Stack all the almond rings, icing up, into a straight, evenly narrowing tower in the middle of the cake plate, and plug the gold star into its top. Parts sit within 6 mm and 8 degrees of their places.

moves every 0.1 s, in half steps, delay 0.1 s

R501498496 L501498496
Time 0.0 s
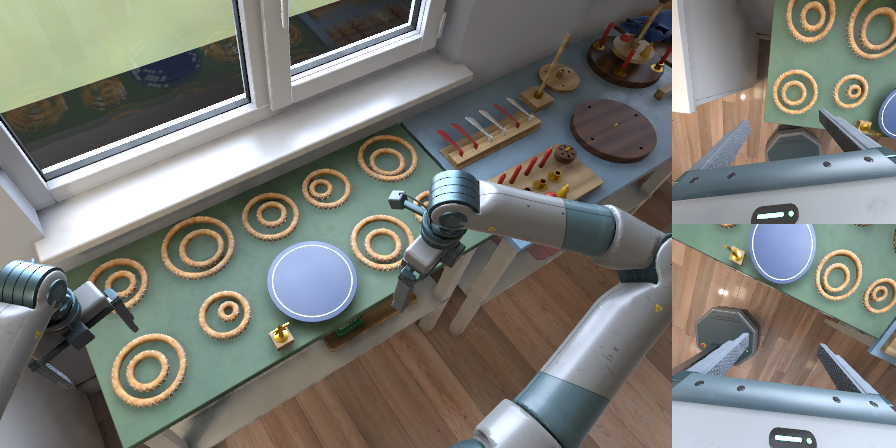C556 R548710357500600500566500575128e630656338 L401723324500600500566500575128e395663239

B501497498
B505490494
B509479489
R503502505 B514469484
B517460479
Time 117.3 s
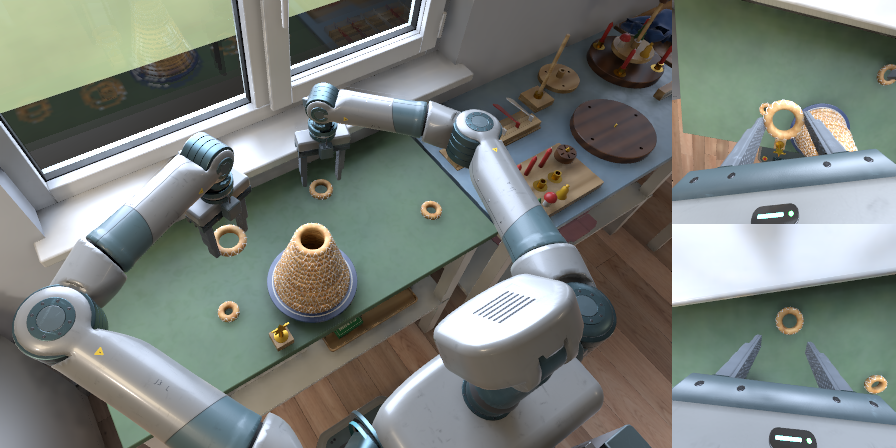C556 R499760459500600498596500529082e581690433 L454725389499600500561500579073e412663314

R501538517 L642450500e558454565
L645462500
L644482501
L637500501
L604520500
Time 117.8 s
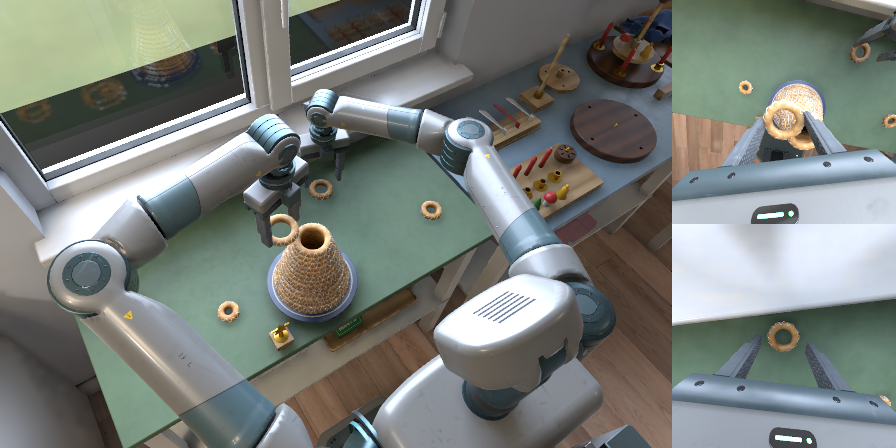C556 R500769465500600500595500530082e579695432 L482715389499600500561500579073e424654328

L567530500
L533524497
hold
L504504498
hold
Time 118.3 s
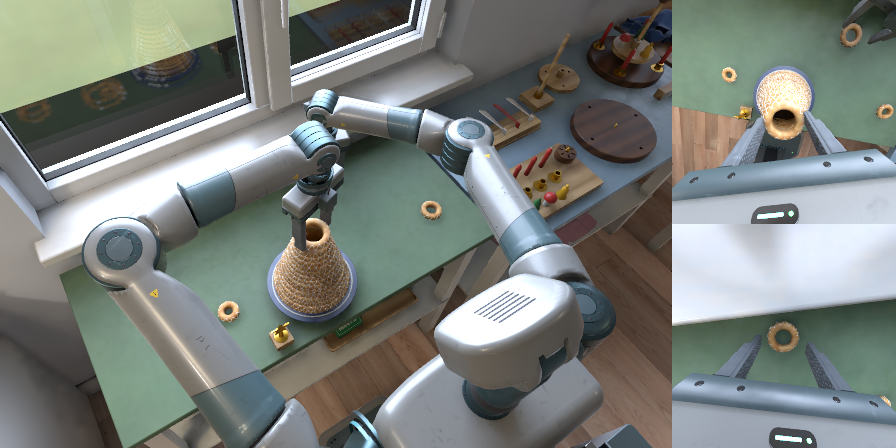C556 R500769465500600500595500530082e579695432 L496720390500600500561500579073e431655336

hold
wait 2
L499498497
L498498496
hold
L498500496
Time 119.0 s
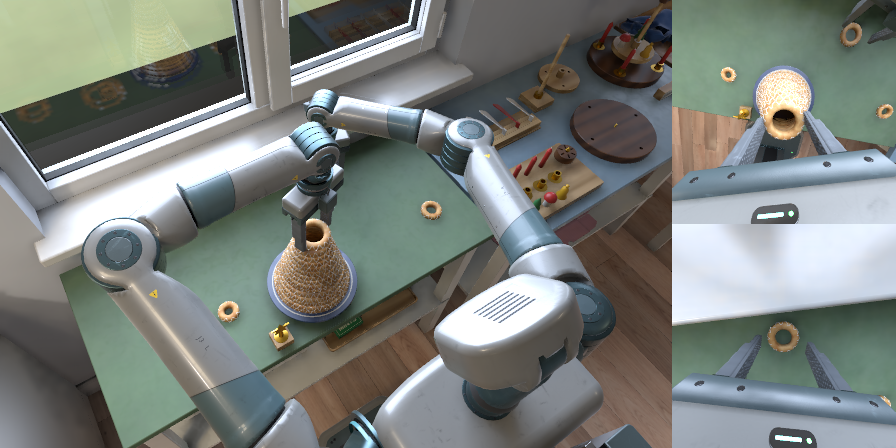C556 R500769465500600500595500530082e579695432 L496720390500600500561500579073e431655336

hold
hold
hold
R498510499500500500497 L499500497
R496524500 L499502497
R496538500500500500497 L499504497
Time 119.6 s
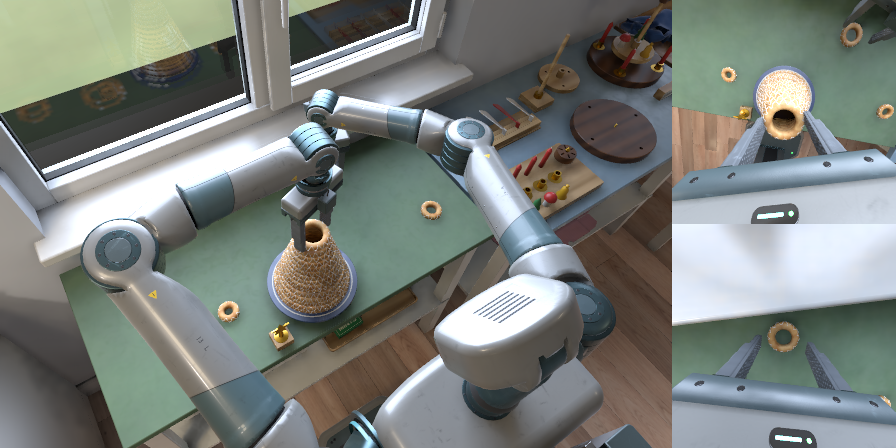C556 R500769465500600500595500530081e579695432 L496720390500600500561500579073e431655336

R498544499500500500497 L499506497
R499540497502500501497 L499506497
R499530497502500501497
R499518497502500501497
R501510498
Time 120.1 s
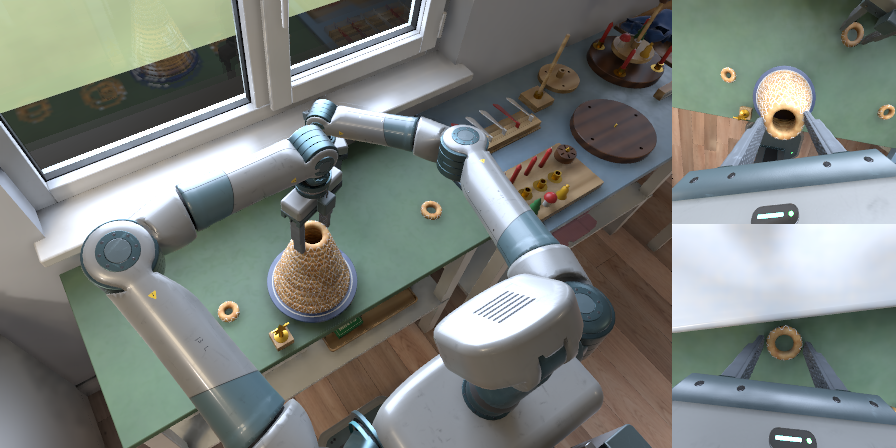C556 R499777465500600500595500530073e577699431 L496722390500600500561500579073e430656336

R501504498500500500500
hold
hold
R499498497500500500497 L501498498500500500514
hold
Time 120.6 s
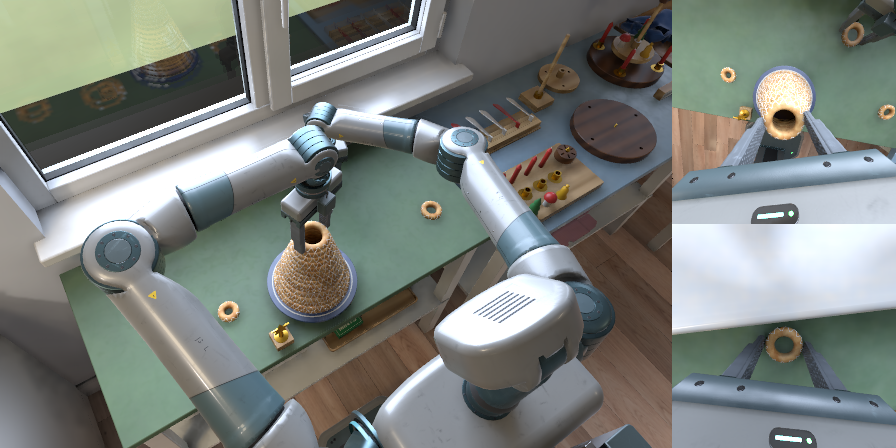C556 R499779465500600500595500530072e577700431 L496722390500600500561500579073e430656336

R501498498500500500497
hold
R501496498500500500497
hold
R501494498500500500497 L499496497
R500482496 L499484497
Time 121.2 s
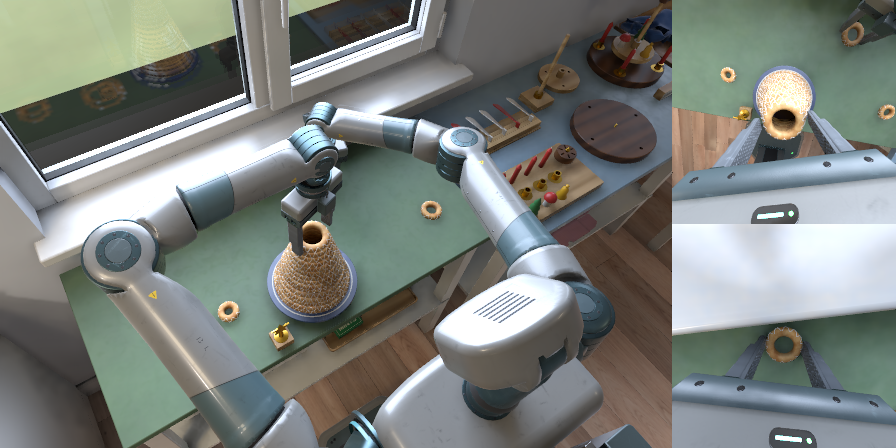C556 R499779465500600500595500530067e577700431 L496722390500600500561500579087e430656336

R501464491500500500497 L497468498
R499434476 L483452504e500474488
R498408454 L462446511500500500497
R497392434 L432464518
R497386422e517436506 L406494518500500500497e480508483
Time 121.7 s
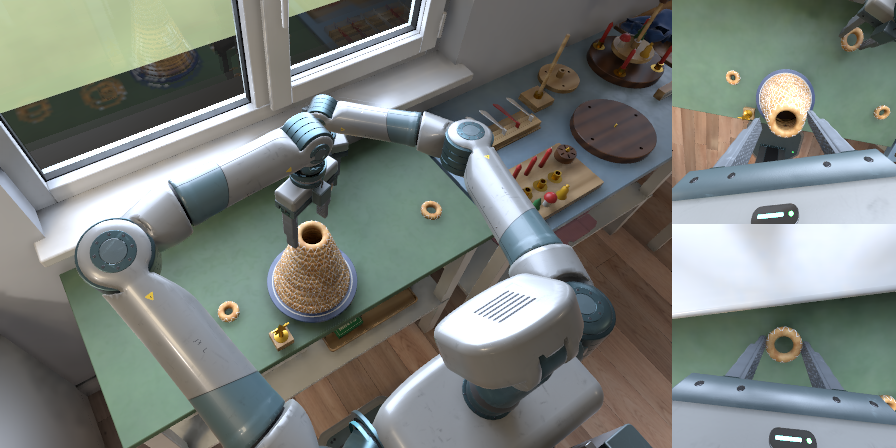C556 R499768461500600500595500530066e579696432 L492715391500600500561500579084e430652334

R496384417 L395532505500500500497e449538458
R495384414 L398562485502500501497
R496384412 L407584464503500499497
R497384411 L417594455502500501497
R499384409 L423600449500500500497
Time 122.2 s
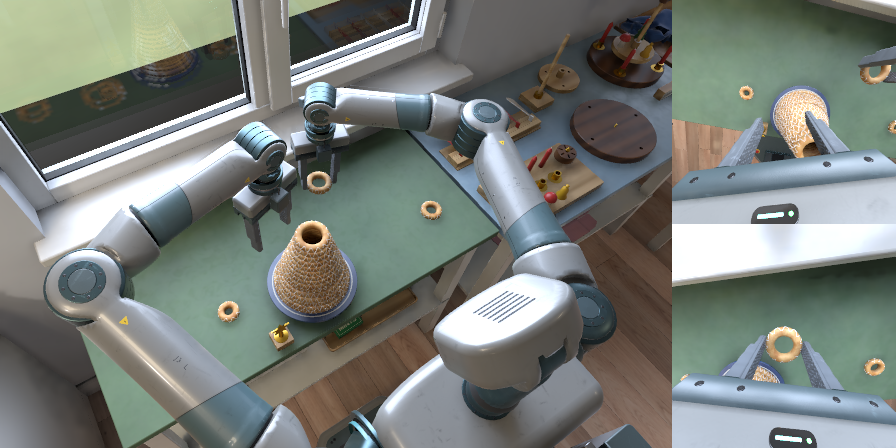C556 R498745444500600500595500530066e583682433 L472724390500600500561500579077e420659325

R498386406 L430602446500500500497
R497390404 L431602444500500500497
R498396399 L432602443500500500497e456562434
R498404392 L435604442500500500497e462558436
R496414384 L436602445500500500497
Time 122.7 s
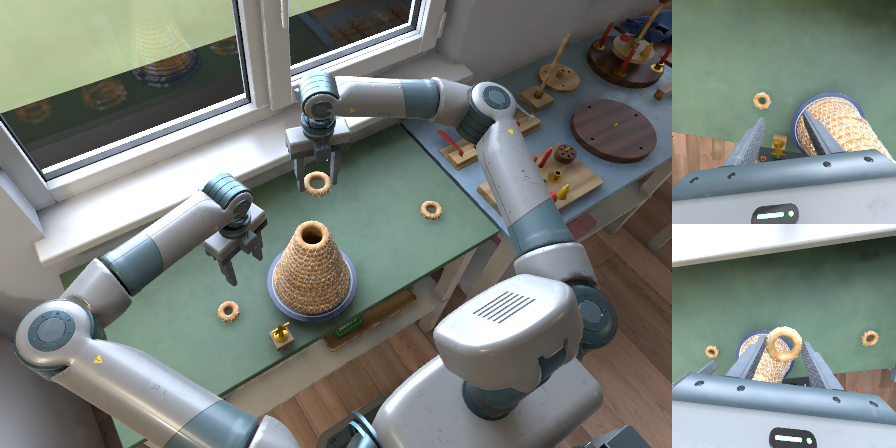C556 R497723425500600500595500530066e582670432 L457745379501600500561500579069e409672311

R497434375 L441604448501500503497
R495454369 L446600454
R495480366 L464584468
R498502373e457484482 L481562481500500500500
R500520403 L494536491
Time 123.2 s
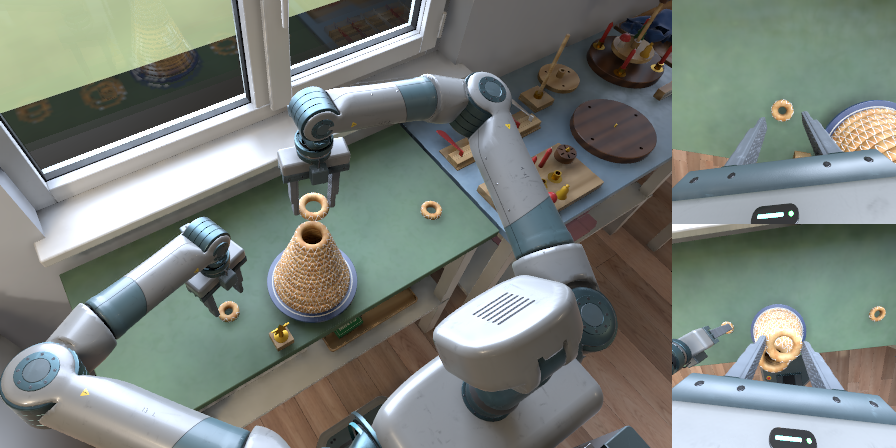C556 R496712400500600501595500530066e575661428 L446765370500600500561500579066e403684299

R501528439
R502524471
hold
hold
hold
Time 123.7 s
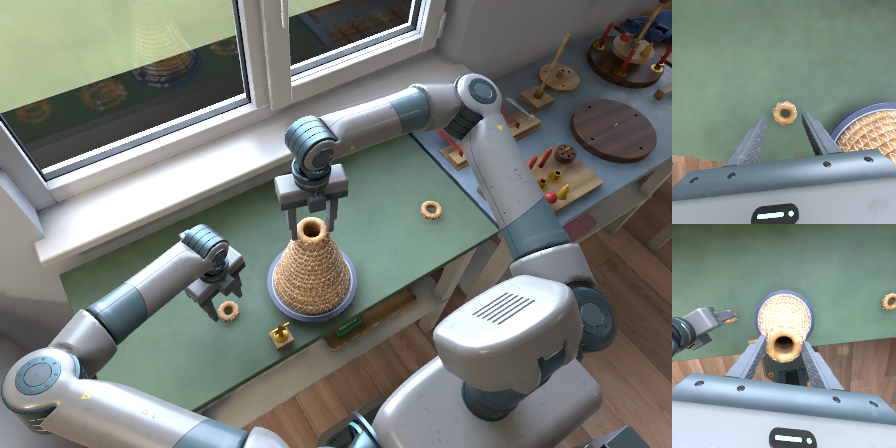C556 R495717389500600500595500530066e571661427 L445769370500600500561500579066e402687298

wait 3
L504498500
R504498500
L504498500
hold
hold
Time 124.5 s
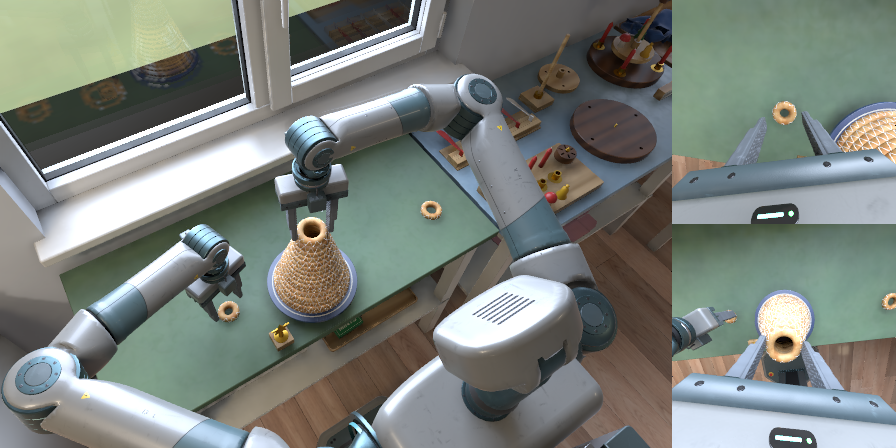C556 R495717389500600500595500530066e571661427 L446769370500600500561500579066e402687298

hold
R503500499
R504504500
R504506500
R504508500
R503506499
hold
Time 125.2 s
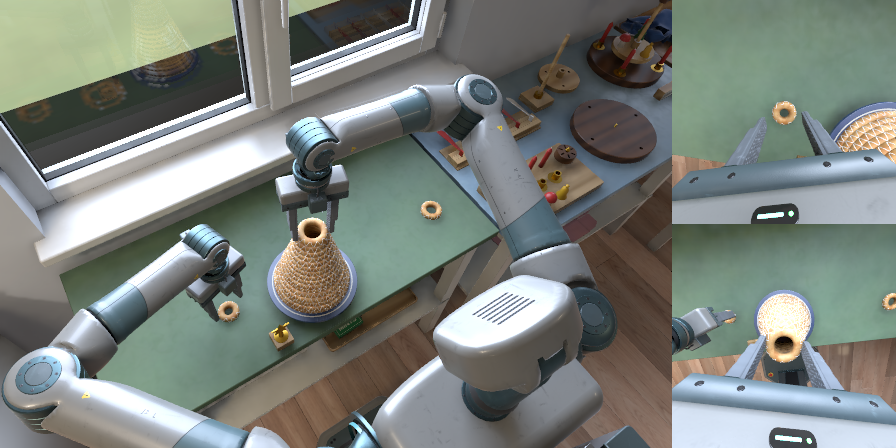C556 R496718390500600500595500530066e571662427 L446769370500600500561500579066e402687298

hold
R503498499500500500512
R503498499
hold
hold
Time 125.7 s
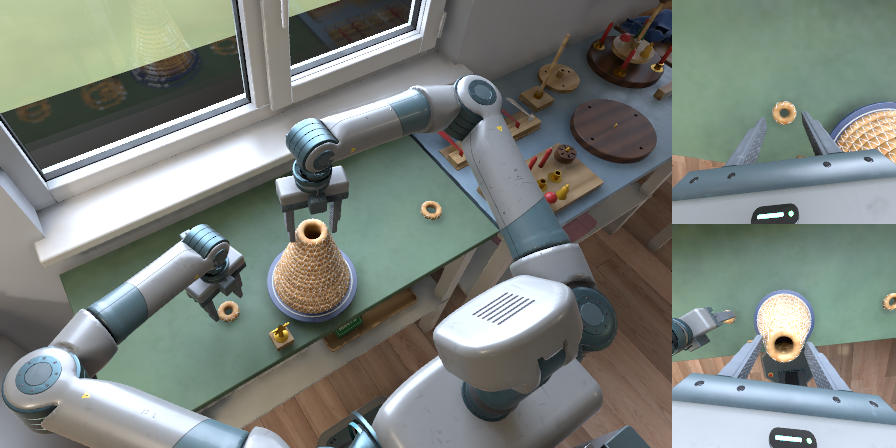C556 R496718390500600500595500530078e571662427 L446769370500600500561500579066e402687298

R503496499
R503482499
R506464502
R525450513
R549448531502500501497
R579464555
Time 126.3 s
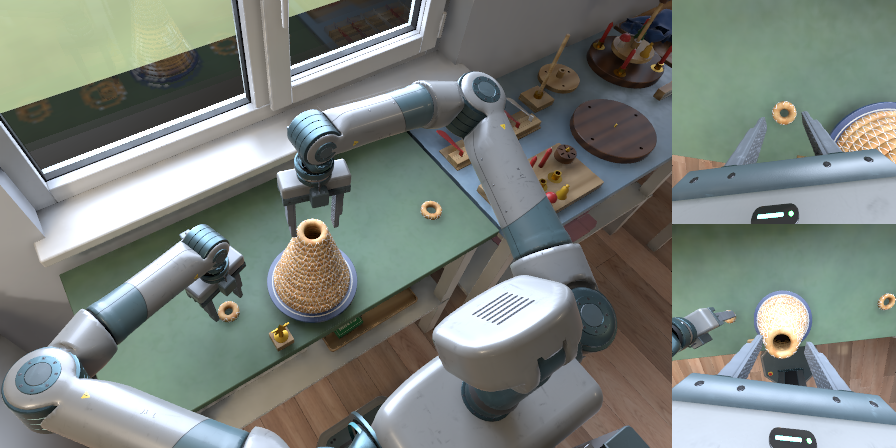C556 R497713391500600500595500530078e572660427 L446769370500600500561500579066e402687298

R603488573
R615516580
R615538580e631542529
R612556578e628548522
R610566577
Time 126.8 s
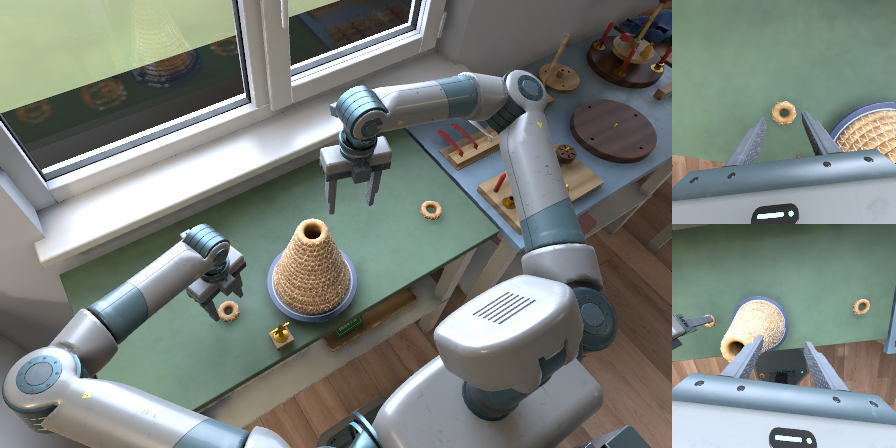C556 R518714406499600500595501530075e594663433 L446769370500600500561500579066e402687298

R608574573
R606578572
R604582571
R603582570
R600584570e611554483
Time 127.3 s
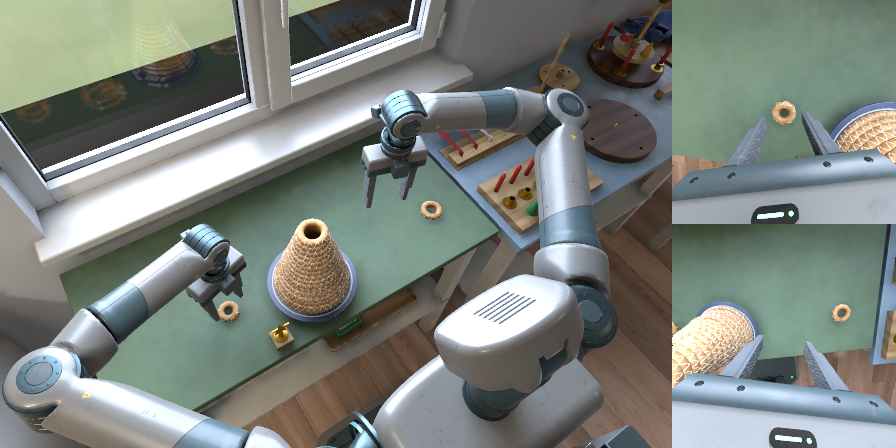C556 R539730421499600500595501530075e620675434 L446769370500600500561500579066e402687298

R600584570e602546477
R600586570e603546473
R601586569e596542468
R601586569
R598586569
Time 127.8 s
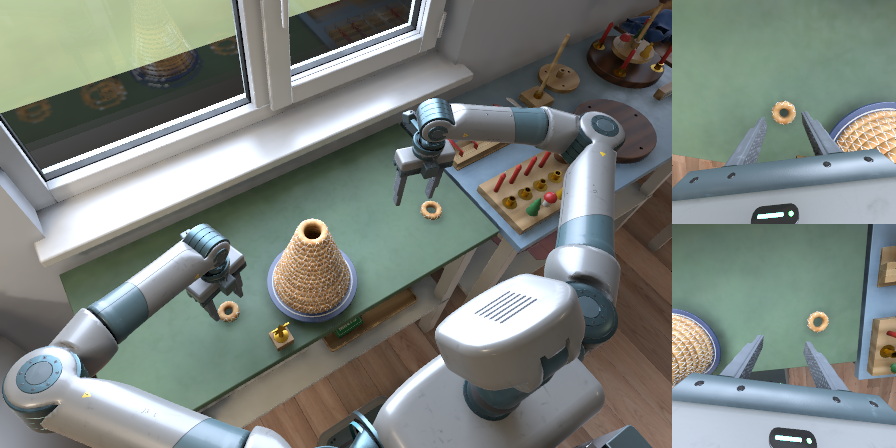C556 R559747436500600500595500530075e642685429 L446769370500600500561500579066e402686298

R595588567
R586588559
R563578542 L500498500
R539562525
R517538511
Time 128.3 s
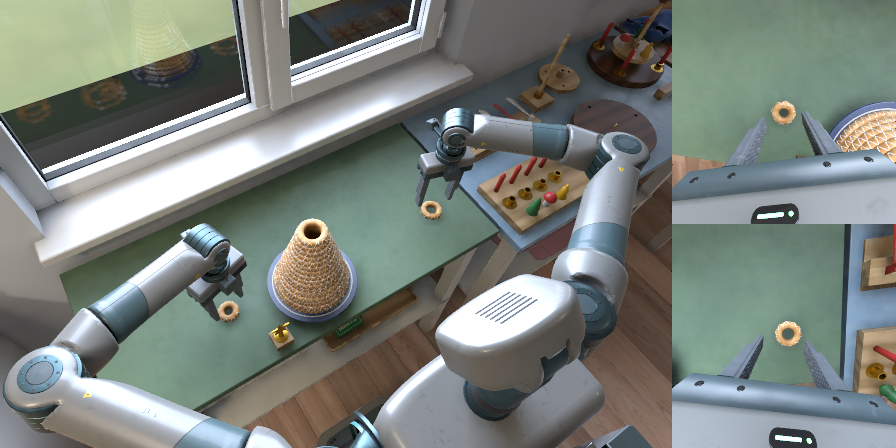C556 R576765448500600499595500530075e657692423 L446769370500600500561500579066e402687298

hold
hold
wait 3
R499498497
R496498495
hold
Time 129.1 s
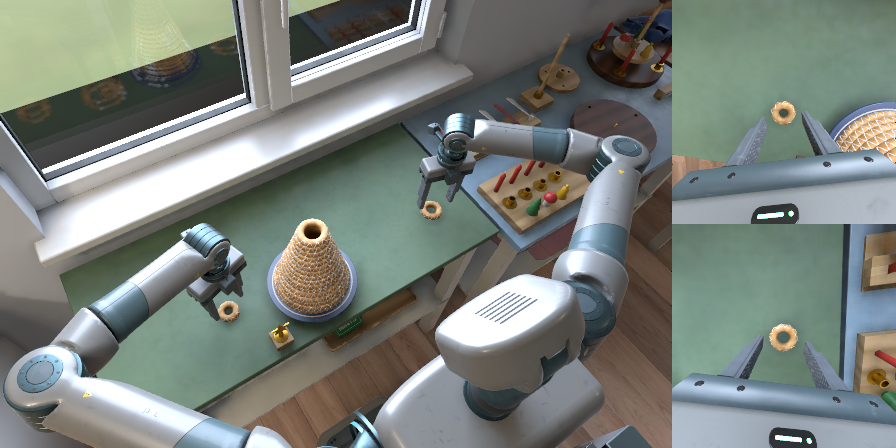C556 R577769449500600500595500530075e658694422 L446769370500600500561500579066e403687298

hold
hold
hold
R501510498500500500497
R501522498
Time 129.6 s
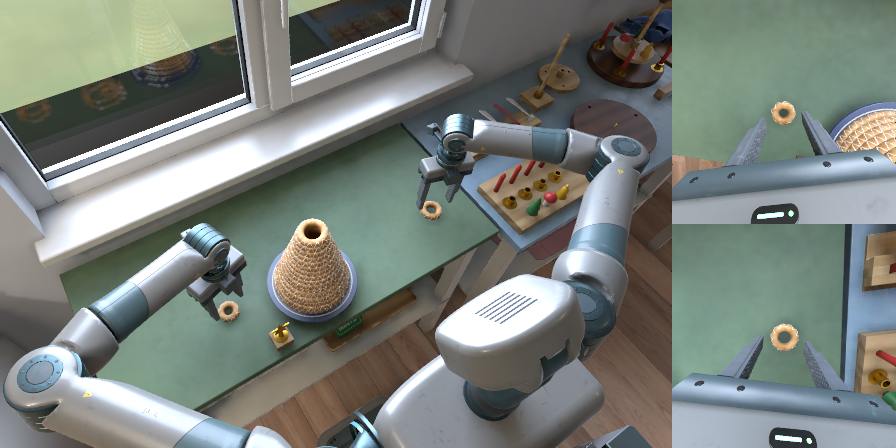C556 R577769449500600500595500530074e658694422 L446769370500600500561500579066e403687298

R501536498500500500497
R501544498
R501540498500500500497
R499530497
R499518497500500500496
